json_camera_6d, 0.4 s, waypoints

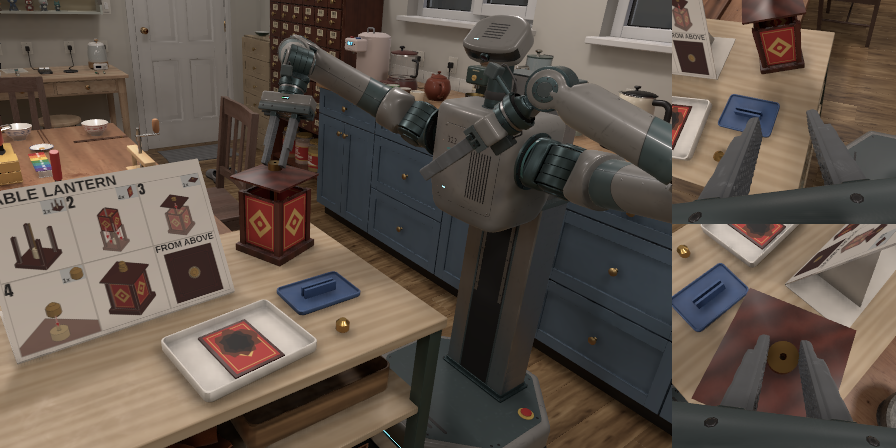R -147 -150 1249, -21 96 -16, -95 -17 27, 32. L 193 -109 1027, -63 44 65, 56 -33 76, 50. Base. Camera 626, 4 -91 -42
{"right": {"position": [-0.147, -0.150, 1.249], "rotation": [-0.231, -0.207, -0.951, -0.949, -0.167, 0.267], "gripper": 0.032}, "left": {"position": [0.193, -0.109, 1.027], "rotation": [-0.546, -0.837, 0.038, 0.558, -0.328, 0.762], "gripper": 0.050}, "base": [0.000, 0.000, 0.000]}

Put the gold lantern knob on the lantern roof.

{"right": {"position": [-0.145, -0.151, 1.251], "rotation": [-0.240, -0.218, -0.946, -0.946, -0.164, 0.278], "gripper": 0.022}, "left": {"position": [0.193, -0.109, 1.027], "rotation": [-0.545, -0.837, 0.038, 0.558, -0.328, 0.762], "gripper": 0.050}, "base": [0.000, 0.000, 0.000]}
